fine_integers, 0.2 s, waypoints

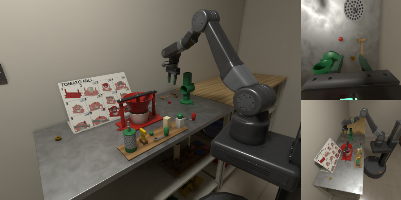R 657 -248 153, 12 -2 -99, 97 -21 12, 51. Base. Camera -53 730 475, 65 -67 -36, -73 -68 -4
65650,-24766,15338,23706,19150,1260,5053,0,0,0

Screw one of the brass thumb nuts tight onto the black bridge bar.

66119,-29037,12422,24196,19386,630,5053,-1,-5,-1
